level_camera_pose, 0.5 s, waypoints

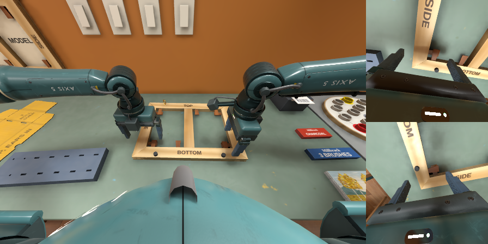R 162 336 234, 0 100 0, 2 0 100, 90. L -142 358 268, 1 100 -1, 100 -1 -4, 110. Base. Head 0 47. Camera 1218, 0 73 68, 100 0 0
R540584308500600500502500600090 L465589317501600499600499496110 B500500500 E500500

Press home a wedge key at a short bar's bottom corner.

L465594317500600499600500498110
